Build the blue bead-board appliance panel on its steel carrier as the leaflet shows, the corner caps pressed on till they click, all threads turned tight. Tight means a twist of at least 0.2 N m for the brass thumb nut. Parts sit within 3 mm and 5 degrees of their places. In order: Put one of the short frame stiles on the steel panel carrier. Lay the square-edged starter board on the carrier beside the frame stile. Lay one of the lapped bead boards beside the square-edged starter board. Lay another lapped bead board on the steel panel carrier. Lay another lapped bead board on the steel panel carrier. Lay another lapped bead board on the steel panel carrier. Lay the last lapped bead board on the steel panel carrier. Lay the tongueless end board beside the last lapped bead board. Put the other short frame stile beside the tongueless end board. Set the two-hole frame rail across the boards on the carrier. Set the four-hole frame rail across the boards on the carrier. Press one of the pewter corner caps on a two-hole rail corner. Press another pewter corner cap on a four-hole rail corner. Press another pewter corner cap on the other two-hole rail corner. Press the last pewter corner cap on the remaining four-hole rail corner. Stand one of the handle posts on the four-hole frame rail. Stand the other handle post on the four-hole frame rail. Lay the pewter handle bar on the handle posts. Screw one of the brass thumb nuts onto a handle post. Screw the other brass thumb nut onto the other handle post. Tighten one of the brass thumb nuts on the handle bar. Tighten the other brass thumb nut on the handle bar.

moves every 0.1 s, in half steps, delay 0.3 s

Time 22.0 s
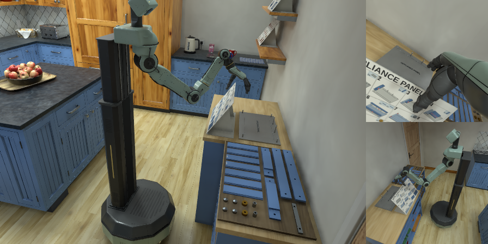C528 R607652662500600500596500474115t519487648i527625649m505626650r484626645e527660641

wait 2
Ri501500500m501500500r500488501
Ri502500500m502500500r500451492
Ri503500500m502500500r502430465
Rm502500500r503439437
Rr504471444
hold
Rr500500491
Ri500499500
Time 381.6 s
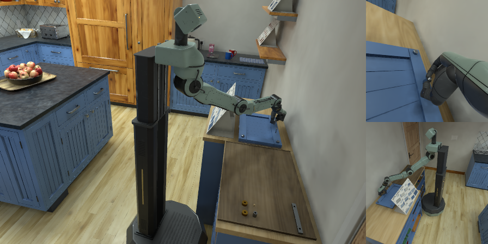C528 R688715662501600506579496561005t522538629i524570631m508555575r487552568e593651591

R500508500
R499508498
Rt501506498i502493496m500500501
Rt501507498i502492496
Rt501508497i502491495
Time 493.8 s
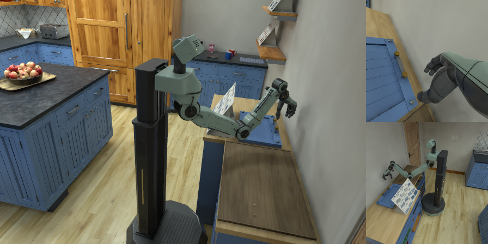C528 R676674611500600500591500542066t519513648i531598650m508599650r487549580e601685575

done
